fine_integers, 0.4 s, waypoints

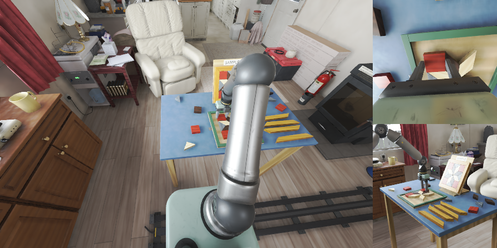R 564 -152 44, 0 0 -100, 1 -100 0, 54. Base. Camera 8 142 689, 62 -6 -78, -10 -99 0
56369,-15222,4439,31405,133,2,5362,0,0,0

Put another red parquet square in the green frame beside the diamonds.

56252,-15306,4076,31404,132,10,6362,-2,-16,0
